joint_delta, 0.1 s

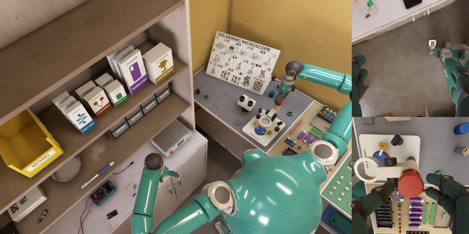R joints 98 87 -74 109 -73 92 -75, 420 -318 223, 0 1 -100, 49 -87 -1, 46, tips 0 -32 146, 12 31 147, -12 31 147. L joints 116 131 -96 138 -73 93 -61, 223 421 204, 0 0 -100, 0 -100 0, 126, tips 0 75 145, 12 -74 147, -12 -74 147. Torso joints 477. Base. Camera -198 390 1350, 54 -11 -84, -33 -94 -9

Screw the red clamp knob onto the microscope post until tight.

R486496510499495501216501t500500500i500500500m500500500 L497496495499497497501500 T502
